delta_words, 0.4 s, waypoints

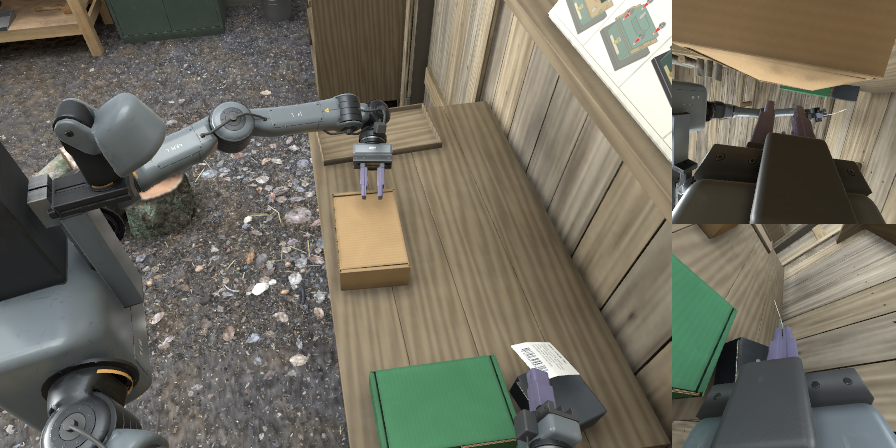R 302 809 334, 16 20 97, 33 -94 14, 0. L 48 861 825, -5 40 -91, 100 0 -5, 28. Base. Camera 989, -3 76 65, 100 5 0

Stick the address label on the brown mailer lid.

R left 103 up 5 away 127 cw 4 open 1 L up 1 away 1 tipaway 0
